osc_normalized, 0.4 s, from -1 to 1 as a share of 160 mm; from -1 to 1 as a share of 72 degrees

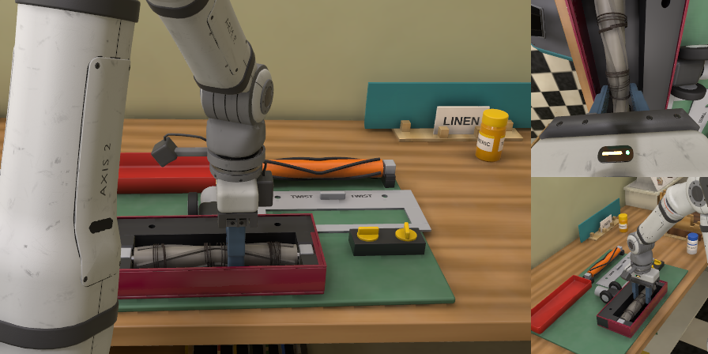R 457 -22 46, 1 0 -100, 93 37 1, 37. Base. Camera -309 -279 587, 85 24 -47, 29 -96 3

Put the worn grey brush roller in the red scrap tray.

[0.001, 0.000, 0.112, 0.000, 0.000, 0.000, 0.51, 0.000, 0.000, 0.000]
